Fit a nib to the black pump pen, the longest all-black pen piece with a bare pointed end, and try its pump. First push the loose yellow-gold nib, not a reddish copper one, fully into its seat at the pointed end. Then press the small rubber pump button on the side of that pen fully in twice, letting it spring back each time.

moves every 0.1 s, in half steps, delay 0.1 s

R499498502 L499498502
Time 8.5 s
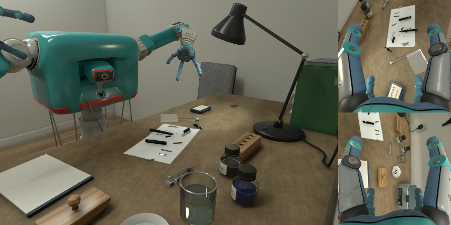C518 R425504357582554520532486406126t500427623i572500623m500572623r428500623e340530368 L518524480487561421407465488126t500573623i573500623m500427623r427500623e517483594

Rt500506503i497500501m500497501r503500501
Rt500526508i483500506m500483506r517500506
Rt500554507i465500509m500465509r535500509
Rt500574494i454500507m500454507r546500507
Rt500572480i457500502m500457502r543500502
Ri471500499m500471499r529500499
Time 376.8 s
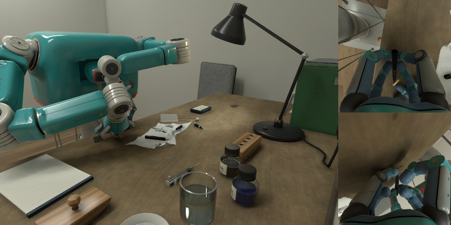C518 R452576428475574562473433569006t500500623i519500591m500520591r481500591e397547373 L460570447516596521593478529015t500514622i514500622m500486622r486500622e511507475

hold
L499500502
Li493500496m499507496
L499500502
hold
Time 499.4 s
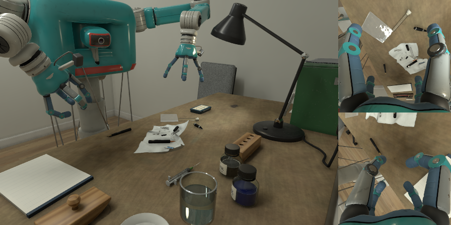C518 R440539390540582542444558441069t500460631i542500620m500542621r458500621e351468362 L517532465489599489599511495126t500573623i573500623m500427623r427500623e541461538

Rt500478493i522500499m500521499r478500499
Rt500492497
hold
E502501
Rm500501500 E519513
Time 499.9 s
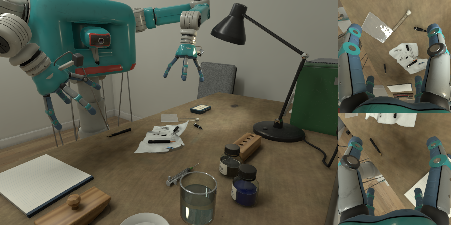C518 R440539390540582542444558441126t500427623i573500623m500572623r428500623e351468362 L517532465489599489599511495126t500573623i573500623m500427623r427500623e541461538

E549533
E580554
E600568
E600568
E580554
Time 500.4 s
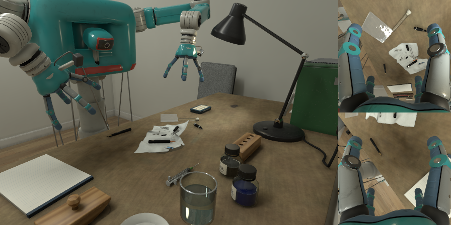C518 R440539390540582542444558441126t500427623i573500623m500573623r427500623e351468362 L517532465489599489599511495126t500573623i573500623m500427623r427500623e541461538

hold
hold
hold
hold
hold
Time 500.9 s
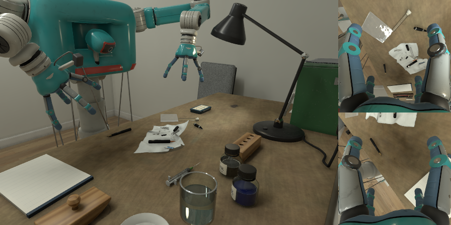C518 R440539390540582542444558441126t500427623i573500623m500573623r427500623e351468362 L517532465489599489599511495126t500573623i573500623m500427623r427500623e541461538

hold
hold
hold
hold
hold
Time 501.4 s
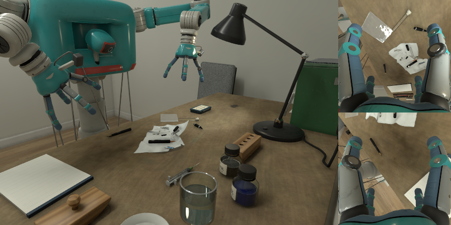C518 R440539390540582542444558441126t500427623i573500623m500573623r427500623e351468362 L517532465489599489599511495126t500573623i573500623m500427623r427500623e541461538

hold
hold
hold
hold
hold
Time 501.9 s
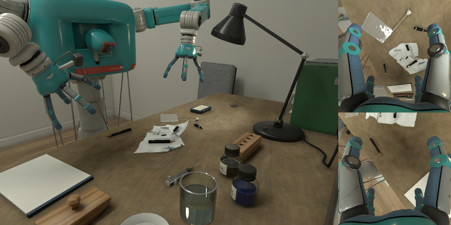C518 R440539390540582542444558441126t500427623i573500623m500573623r427500623e351468362 L517532465489599489599511495126t500573623i573500623m500427623r427500623e541461538

done
